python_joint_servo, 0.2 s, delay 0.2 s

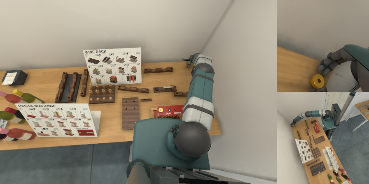R joints 20 93 37 13 0, 766 -238 19, 0 0 -100, 94 -34 0, 40, tips 15 19 124, 24 74 126, 7 74 126. Torso joints 798. Base. Head 4 64. Camera 2 177 929, 44 3 -90, 6 -100 0
arm.servo_j([0.346, 1.619, 0.653, 0.224, 0.004])
arm.gripper.move(0.040)
arm.move_thumb(0.015, 0.019, 0.124)
arm.move_index(0.024, 0.074, 0.126)
arm.move_middle(0.007, 0.074, 0.126)
torso.move(0.798)
base.move(0.000, 0.000, 0.000)
head.move(0.065, 1.110)

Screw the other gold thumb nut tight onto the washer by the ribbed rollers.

arm.servo_j([0.346, 1.630, 0.644, 0.221, 0.004])
arm.gripper.move(0.039)
arm.move_thumb(0.016, 0.019, 0.125)
